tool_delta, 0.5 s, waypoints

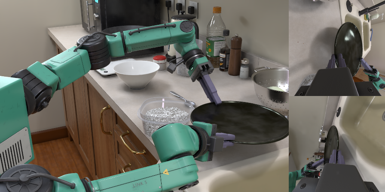R 192 445 791, 65 36 67, -16 92 -35, 4. L 203 446 1028, 37 68 -64, 21 -73 -65, 10. Camera 1459, -1 38 93, 100 3 0

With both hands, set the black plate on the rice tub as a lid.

R482467486504494496496 L477510457501507496490
